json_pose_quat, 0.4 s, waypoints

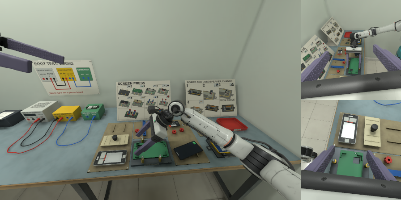R 496 2 87, 4 64 -76, 100 -6 0, 92. L 463 217 471, 12 -92 -38, -99 -14 3, 128. Base. Camera 160 -12 506, 87 -12 -48, -13 -99 0
{"right": {"position": [0.496, 0.002, 0.087], "rotation": [0.235, -0.684, -0.644, -0.250], "gripper": 0.092}, "left": {"position": [0.463, 0.217, 0.471], "rotation": [0.374, 0.634, -0.539, 0.409], "gripper": 0.128}, "base": [0.000, 0.000, 0.000]}

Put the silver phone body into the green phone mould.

{"right": {"position": [0.484, 0.129, 0.055], "rotation": [0.230, -0.689, -0.640, -0.250]}}
